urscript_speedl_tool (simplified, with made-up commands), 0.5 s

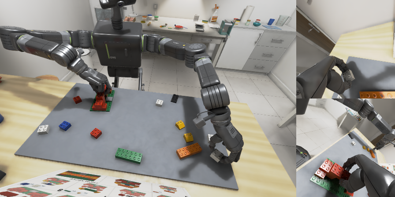R -210 454 533, 1 100 -1, 100 -1 0, 25, tips 16 26 124, 25 66 125, 7 66 124, -10 43 56, -22 42 51. L 278 471 232, -1 100 0, -66 -1 75, 26, tips 15 -26 124, 24 -67 125, 7 -67 125, -10 -40 61, -21 -40 55. Base. Camera 525, 4 68 74, 100 -5 0

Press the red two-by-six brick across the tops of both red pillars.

right: speedl(in_tool([0.000, 0.000, 0.000, 0.00, 0.00, 0.00]), a=5)
right: rq_move(228)
right: set_thumb([0.000, 0.000, 0.000])
right: set_index([0.000, 0.000, 0.000])
right: set_middle([0.000, 0.000, 0.000])
right: set_ring([0.000, 0.000, 0.000])
right: set_little([0.000, 0.000, 0.000])
left: speedl(in_tool([-0.001, 0.001, -0.023, 0.00, 0.00, 0.00]), a=5)
left: rq_move(225)
left: set_thumb([-0.003, 0.020, 0.008])
left: set_index([0.002, -0.010, 0.004])
left: set_middle([0.000, -0.010, 0.005])
left: set_ring([0.000, -0.001, -0.006])
left: set_little([-0.002, -0.002, -0.007])
set_base([0.000, 0.000, 0.000])
